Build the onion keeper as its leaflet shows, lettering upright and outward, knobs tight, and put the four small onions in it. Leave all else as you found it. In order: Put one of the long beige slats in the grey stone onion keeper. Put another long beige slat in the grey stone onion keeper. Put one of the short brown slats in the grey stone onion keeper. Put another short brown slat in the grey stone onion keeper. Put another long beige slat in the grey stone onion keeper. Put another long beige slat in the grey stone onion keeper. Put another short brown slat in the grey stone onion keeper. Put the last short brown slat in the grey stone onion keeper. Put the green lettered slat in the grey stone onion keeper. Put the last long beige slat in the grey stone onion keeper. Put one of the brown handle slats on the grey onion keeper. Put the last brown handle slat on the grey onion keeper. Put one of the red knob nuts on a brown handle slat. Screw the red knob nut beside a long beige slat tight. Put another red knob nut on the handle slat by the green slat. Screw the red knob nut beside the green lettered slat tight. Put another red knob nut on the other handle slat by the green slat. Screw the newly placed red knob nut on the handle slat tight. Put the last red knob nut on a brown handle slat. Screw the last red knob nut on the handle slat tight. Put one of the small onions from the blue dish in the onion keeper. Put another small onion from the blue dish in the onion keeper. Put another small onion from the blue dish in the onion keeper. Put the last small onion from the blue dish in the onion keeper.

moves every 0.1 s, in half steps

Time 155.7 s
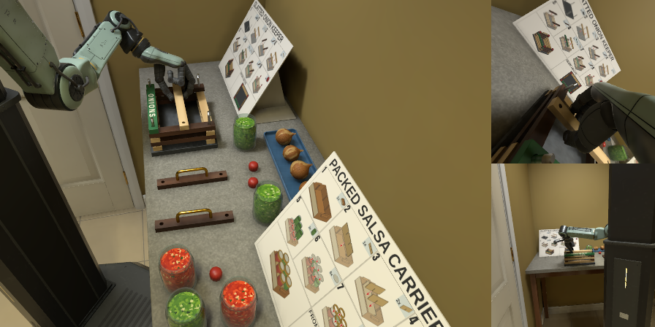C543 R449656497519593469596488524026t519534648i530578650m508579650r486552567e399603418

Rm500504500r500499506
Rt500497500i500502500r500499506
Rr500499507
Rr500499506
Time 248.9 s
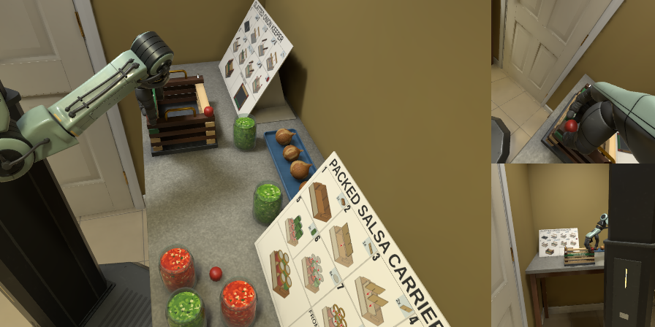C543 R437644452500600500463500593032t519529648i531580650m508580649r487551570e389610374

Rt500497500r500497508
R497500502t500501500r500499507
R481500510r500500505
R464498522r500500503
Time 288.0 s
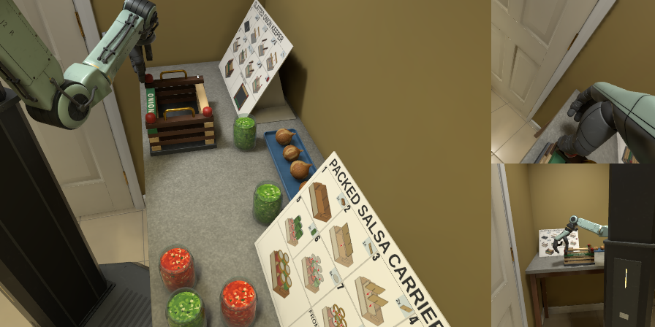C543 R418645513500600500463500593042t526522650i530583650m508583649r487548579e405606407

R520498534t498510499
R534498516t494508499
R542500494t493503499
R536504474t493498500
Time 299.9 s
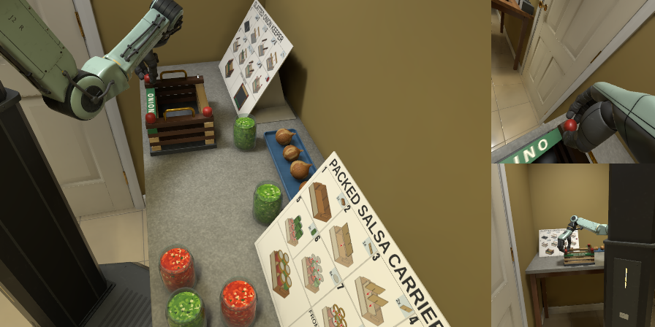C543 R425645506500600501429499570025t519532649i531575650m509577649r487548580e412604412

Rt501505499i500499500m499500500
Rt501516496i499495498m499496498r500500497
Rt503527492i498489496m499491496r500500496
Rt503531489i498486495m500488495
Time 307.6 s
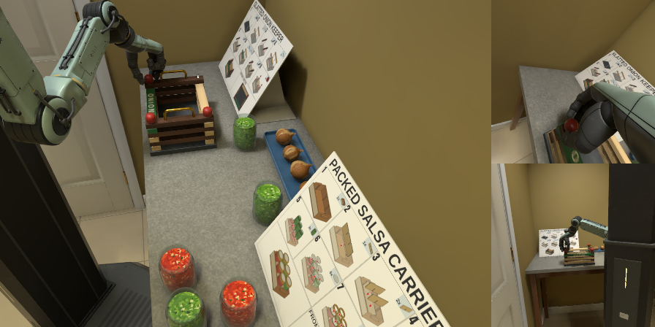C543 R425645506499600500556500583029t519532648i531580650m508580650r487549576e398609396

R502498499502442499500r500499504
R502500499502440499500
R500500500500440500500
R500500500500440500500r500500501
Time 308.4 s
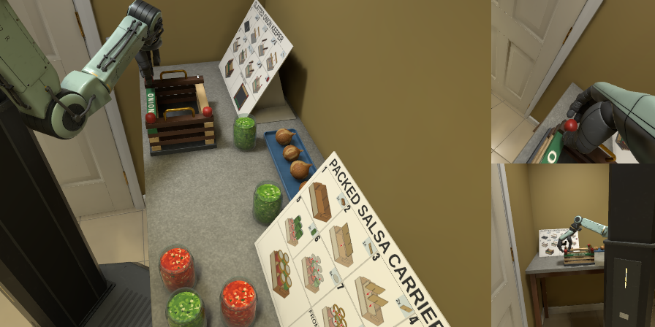C543 R425645506501600501464499593029t520532648i531579649m508580650r487549580e405608401

R500500500498428501500
R500500500498426501500
R501498502498450501500
R502498499498482501500
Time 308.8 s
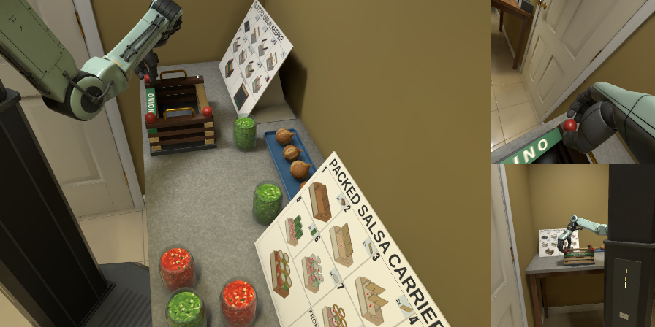C543 R425645506500600501428500570029t520532649i531579649m508580650r487549580e412604412

hold
R499500498i500501500
Rt500504500i500497500m500496500
Rt500508500i500493500m500493500
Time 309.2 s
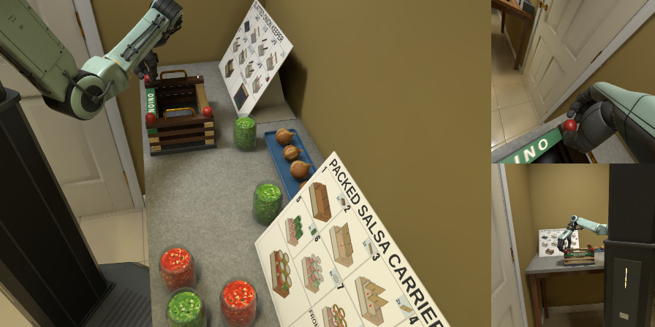C543 R425645506500600501428500570026t520533649i531578650m508577650r487549580e412604412

Rt500503500i500491500m500495500
Rt499499500i500496500m500495500
Rt500505498i499500499m500498499
Rt501519495i499495498m500494497r500500497
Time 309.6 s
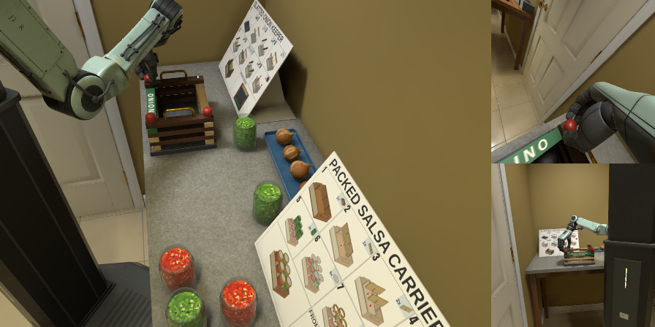C543 R425645506500600501428500570022t520533649i531574650m508574650r487549580e412604412

Rt502530491i498490497m499489495r500500496
Rt502526492m499490496
R498500501500506500500t502527491i498489496m499488495r500500497
R498500501500516500500t502529489i498487495m500487494r500500497
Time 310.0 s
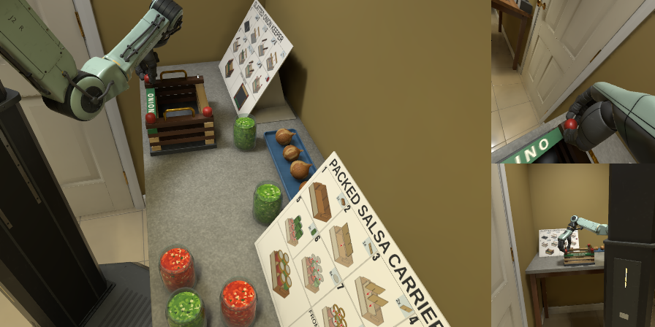C543 R425645505500600500431500572018t520536649i530573649m507574650r487549575e412604412

R498500501500538500500t503531488i498487495m500486493r500500497
R499500503500562500500r500501497
R498500501500572500500m499486494r500501497
R498500501503570501500r500501497
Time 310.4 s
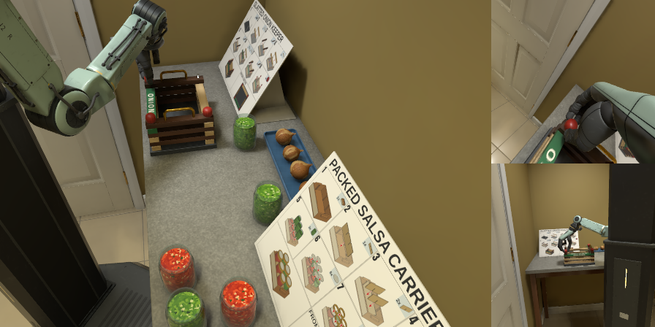C543 R425645505500600500470500595018t518537648i531573649m508574649r487550571e406607403

R499500503503568501500
R499500503500564500500t506530489r500501497
R501500502500562500500
R501500502500562500500
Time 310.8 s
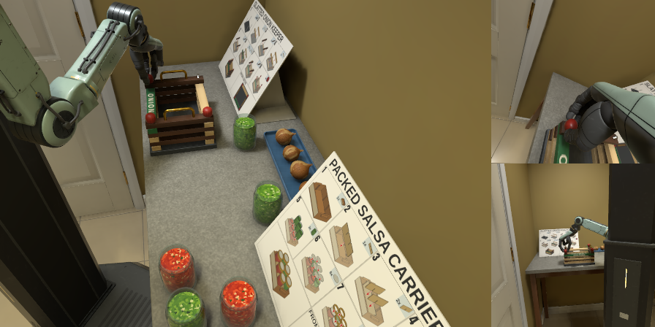C543 R425645505499600500518500598018t518537648i531573649m508574650r487551568e400609396

R500500500500560500500
R500500500500560500500
R500500500499560498500
R500500500499552498500t505519495i499493498m500490496
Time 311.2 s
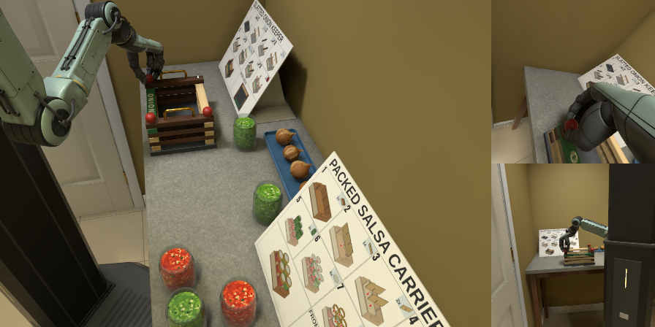C543 R424645506499600501559500581018t516537648i531572649m508575650r487551567e398609395

R502500499500532500500t502503500i500499500m500498500
R502500499500514500500t502499500i500501500m500499500
Ri499501500m500500499
R500500500t502500500i499501500m500501500
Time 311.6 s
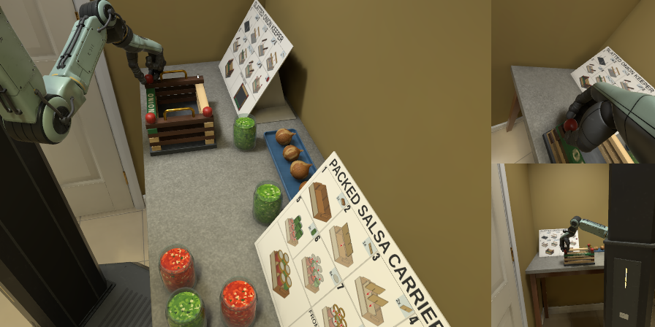C543 R425645506500600501567500574022t516535648i531575650m508576650r487551567e397609397

Rt502499500m500501500
Rt502496500i500504500m500504500
Rt502494500i500507500m500507500r500498505
Rt502496500i500507500m500505500r500497507
R500500500500498500500t501501500i500501500m500499500r500498508
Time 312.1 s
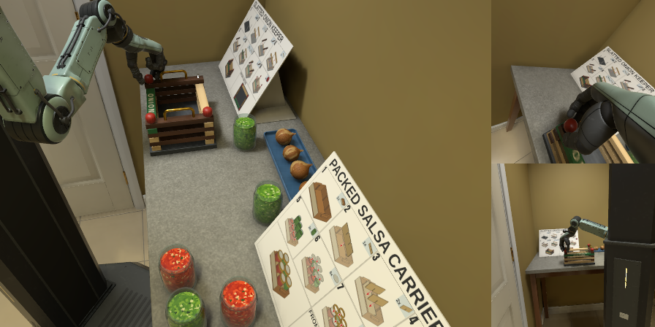C543 R425645506500600501567500574034t518529648i531582650m508582650r487549572e397609397

R500500500500480500500i500498500r500500506
R500500500500454500500m500498500
R500500500500442500500r500500503
R500500500500440500500
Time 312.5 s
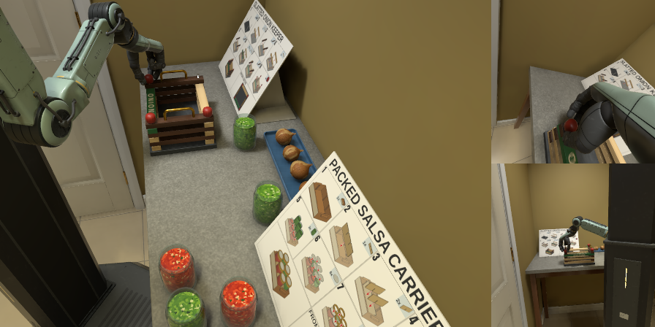C543 R425645506500600500543500590029t519532648i531580650m508580650r487548578e398609395

R499500498501440502500
R500500500501440502500t501501500
R500500500500440500500
R502498499500438500500
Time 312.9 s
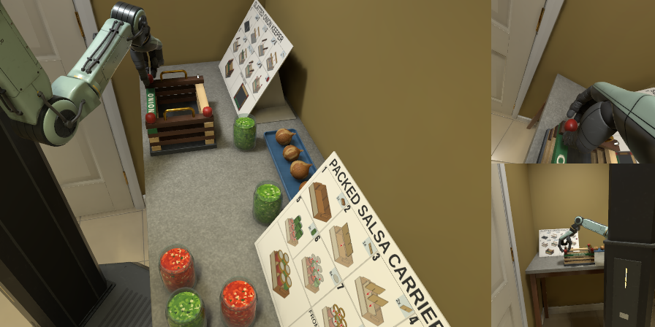C543 R425645506500600500498500600029t519532648i531580650m508580650r487548579e402609397

R502500499500436500500
R501500502500434500500
R500500500500428500500
R500500500498424501500
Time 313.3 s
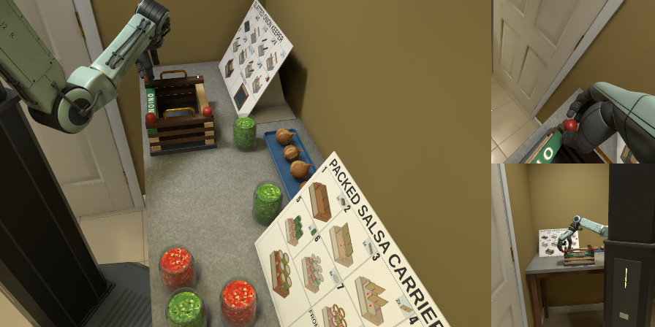C543 R425645506501600501448500585028t520532649i531580650m508580650r487548579e408606406

R500500500498444501500
hold
R500498500498496501500t499500500
Rt499500500i500501500m500499500
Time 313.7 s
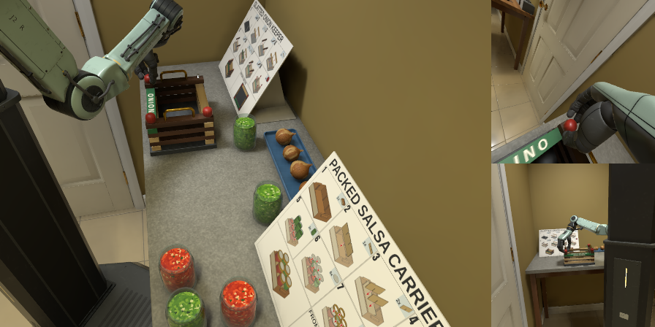C543 R425645506500600501428500570029t520532649i531580650m508580650r487548579e412604412

Ri500497500m500496500
Ri500494500m500495500
Ri500491500m500495500
Ri500496500m500495500
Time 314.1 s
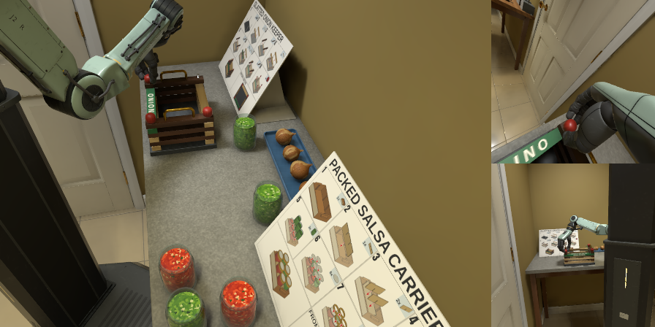C543 R425645506500600500428500570024t519532649i531574650m508575650r487548579e412603413

Ri500501500m500498500
Rt501510498i499497499m500497498r500500499
Rt502519495i499492497m500493496r500500496
Rt501515496i499494498m500494497
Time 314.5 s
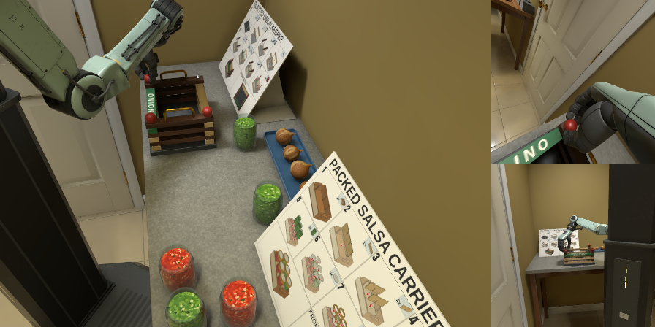C543 R425645506500600500428500570020t520534648i531573650m508573649r487548578e412603413

R499500498500504500500t501516496i499493498m500493497r500500496
R499500498500512500500t501519494i498492497m500491496r500500497
R500500500500534500500t502520494i498491497r500500497
R500500500500560500500t503522494i498490497m499489496r500501497
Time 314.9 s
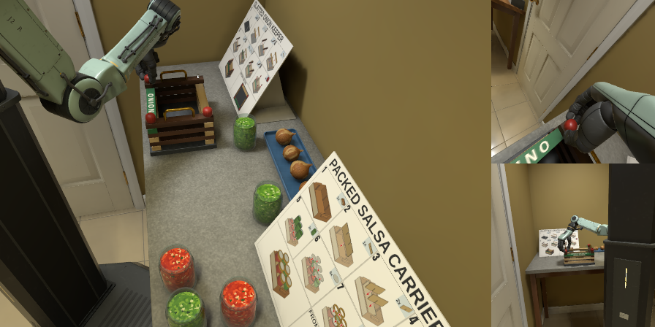C543 R425645506500600500438500578019t518535648i531572649m509573649r487548573e410605409

R500500500500572500500t505525493i498489497m499487495r500501497
R500500500502570499500t508527491i498488496m499484493r500501497
R500500500502566499500t511529489i498486495m499483492r500501497
R500500500500564500500t513529490
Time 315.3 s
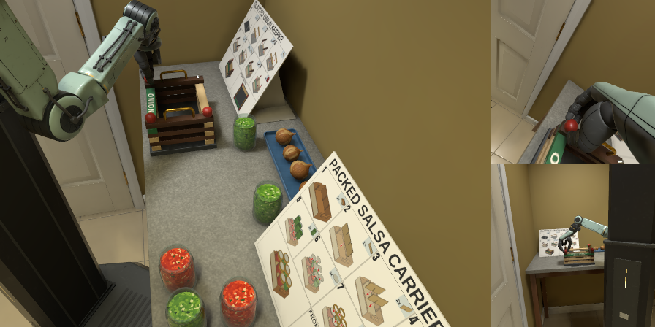C543 R425645506500600500486500599017t512536647i531570649m509574650r487550569e403608399

R500500500500562500500t514529490r500502499
R500500500500562500500t515529490
R502500499500562500500
R502500499500562500500t518529490m498482492
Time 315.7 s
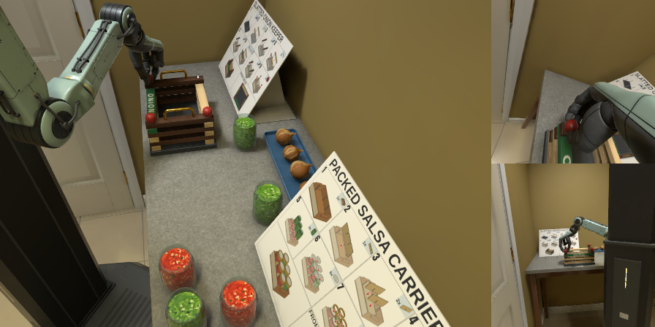C543 R425645506499600501532500595016t511537647i532570649m509574650r487552568e399609395

R501500497499562498500
R499498498500556500500t514521494i497491497m499488495
R496498501500536500500t504505499i499496499m501499499
R494498502497516499500t499499500i499498499m501504501
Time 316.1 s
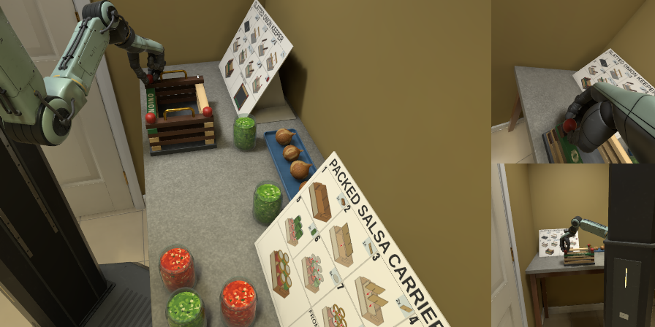C543 R425645505499600502565499576016t510537647i533572650m508572649r487552568e397609396

R496500501497506499500t500498500i499499499
Ri499499499m501502500
Rt501499500m501501500
Rt501496500i500502500m500503500
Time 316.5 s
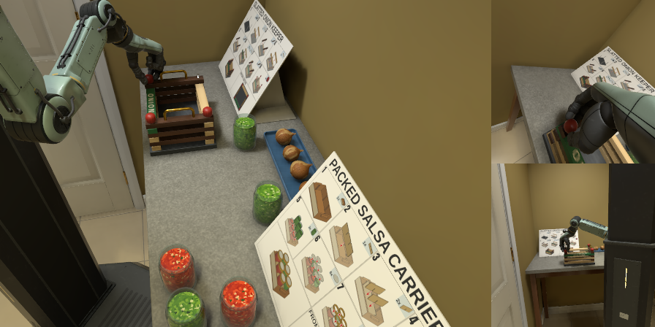C543 R425645506500600500567500574020t510535647i532573649m509576650r487552568e397609397

Rt504492501i500509500m500507500r500498504
Rt506494501i500510500m499507499r500499506
Rt506498501i498507500m500503499r500499506
R500498500501492502500t506502501i498502501r500498508
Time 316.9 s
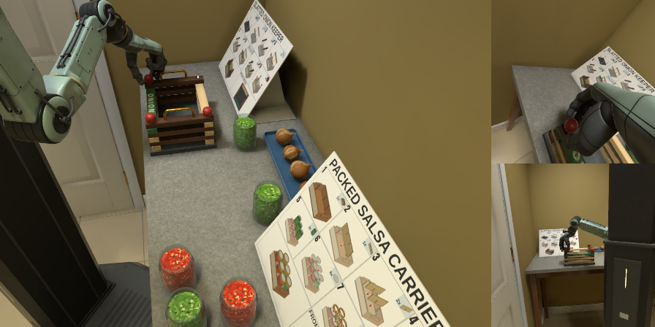C543 R425645506500600500567500574035t516529648i532583649m508583649r487550574e397609397

R500498500500470500500t504510499i498495500m500495499r500498505
R502500499500450500500t502502500i500499500m500499500r500499504
R502500499502442499500t501501500i500499500
R500500500502440499500t501510498i500495499m499496499r500501499
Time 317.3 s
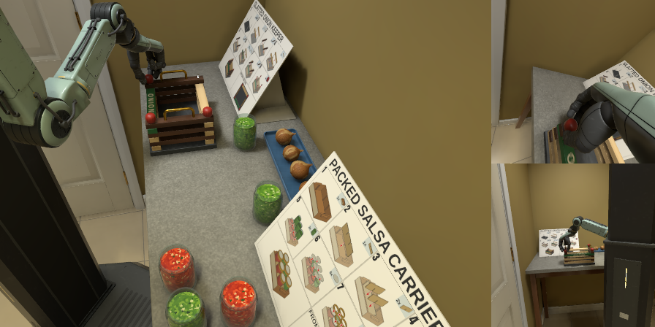C543 R425645506500600500539500592029t520533648i531581650m508581649r487548580e399609395

R500500500500440500500t502521494i499489497m499491497r500500496
R501500502501440502500t502521494i499490497m499491497
R502498503501438502500t499494501i500505501m501503502r500500502
R502498503500436500500t497492502i501506502
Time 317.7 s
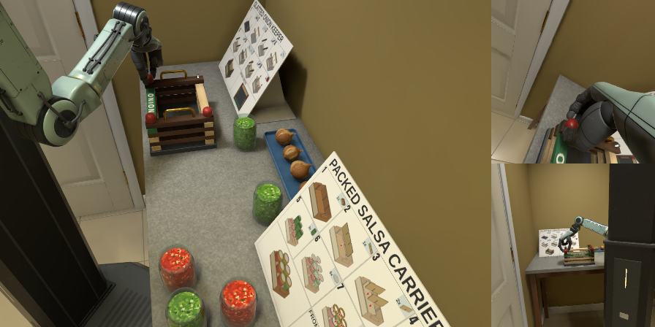C543 R425645505500600500499500600019t523538648i530575648m507576648r487548576e402609397

R502500503500434500500t495492501i501506502m501504502
R501500502500430500500t497497501i500501501
R500500500500428500500t500501500i500499500m499500500
R500498500498430501500m500499500
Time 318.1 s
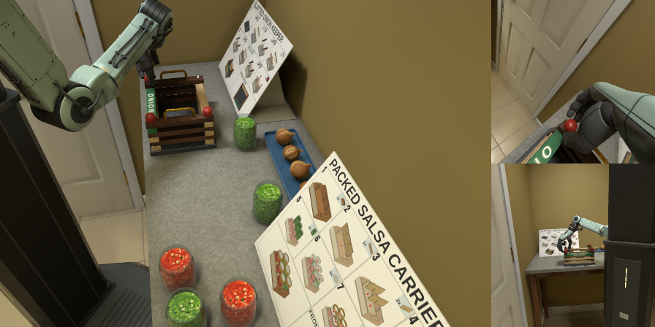C543 R425645506501600501443499582031t519531649i531580651m508581650r487549580e409606407

R500498500498456501500
R500500500498486501500
hold
Rt500503500i500497500m500497500
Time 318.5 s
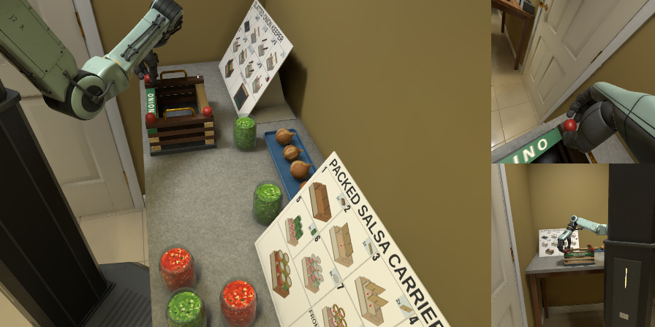C543 R425645506500600501428500570029t519532649i531580650m508580650r487549580e412604412

Rt500506500i500494500m500494500
Rt500501500i500494500m500494500
Ri500493499m500494499
R500500500t501509498i499497499m500497498
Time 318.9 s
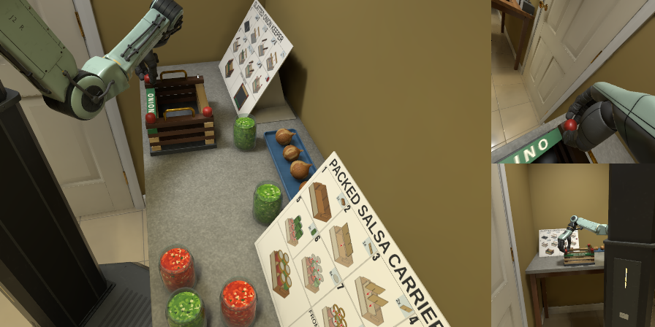C543 R425645506500600501428500570023t519532649i531573650m509574651r487549580e412604412

Rt502522494i498493497m499492496r500500497
Rt503533489i498488496m499488494r500500496
Rt502526491i498490496m499489495
Rt502523493i498490497m499490496r500500497
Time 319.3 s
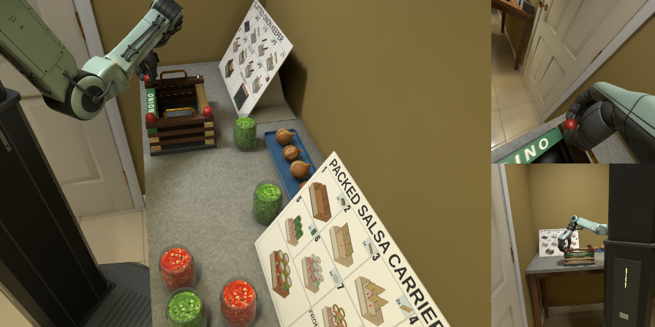C543 R425645505500600501428500570019t519536649i531573650m508574650r487549576e412604412

R498498501500508500500r500500497
R498498501500520500500t503526491i498489496m500489495r500500497
R498500501500544500500t504529490i498487495m500487494r500501497
R499500503500566500500t505531488i498486494m500486493r500501497
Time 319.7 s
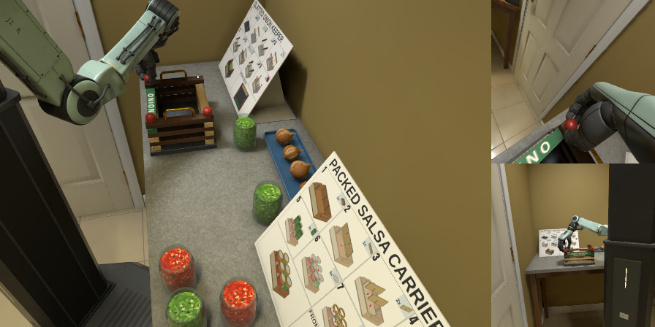C543 R425645505500600500437500578018t517536649i530573650m508574650r487549573e409605408

R499498503500574500500i498487495r500501497
R501498502502572499500t510531489m499484493r500501497
R502498503502568499500t513530489i497490497m498482493
R505498504502566499500t516530489m497481492r499501498
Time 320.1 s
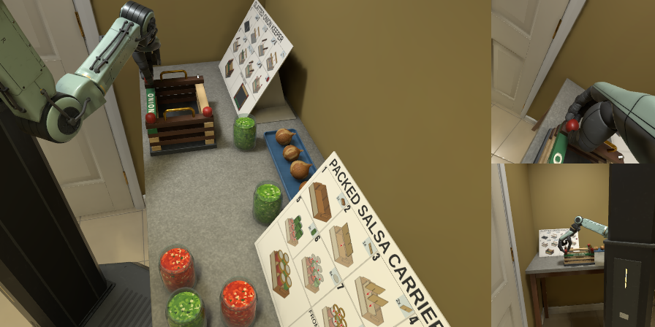C543 R424645505499600500491500600016t509538647i531569648m509576650r487551568e402609398

R504498502500564500500
R502498499500562500500t519530489i497489496m499484493
R497498499500560500500t520529489i497485494m500487494
R496498501500560500500
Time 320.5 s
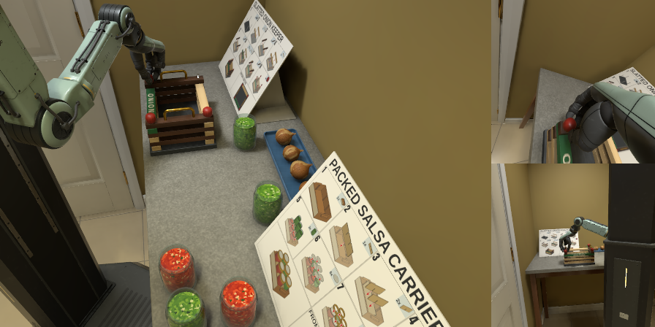C543 R426646505499600501538500593013t510540647i531574650m507569648r486551567e399609394

R491496501500562500500t517527491m500492497
R489496502499548498500t510513497i498492497m500497499
R491496504499524498500t500499500i499500500m500501500
R492498503498510501500i500501500
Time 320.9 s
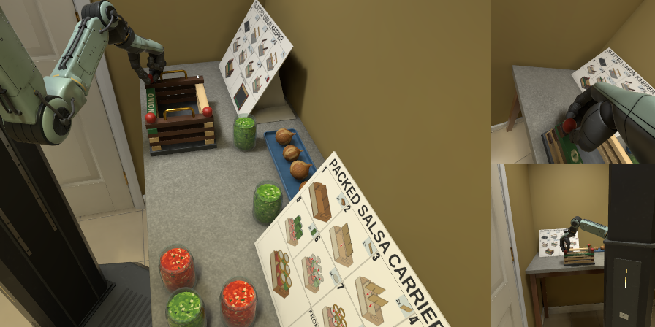C543 R426645505500600501565499576013t507540646i531574650m508570648r486551567e397609396

Rt503499500i500502500m499500499
Rt503500500m499500499
Rt503499500i500502500m500500499
R497500499t504495500i500505500m500503499r500499501
